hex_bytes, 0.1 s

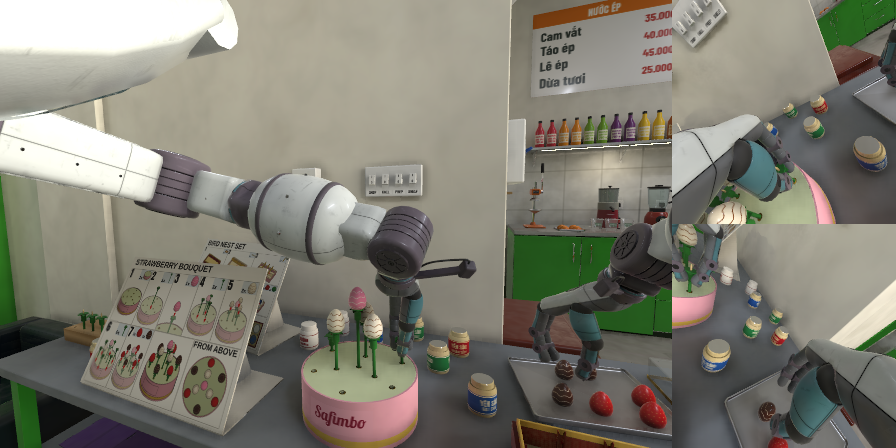R 428 324 592, 0 100 1, -28 -1 96, 44, tips 21 25 153, 33 90 154, 9 90 155. L 121 290 603, -4 100 5, -12 4 -99, 0, tips 21 -49 153, 34 -69 155, 8 -68 154. Base. Camera 417, 0 9 100, 100 2 0

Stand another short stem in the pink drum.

800800800800800800A128008008008008008008008008008007FF81B800800800FEC800800800800800800800800800800800800
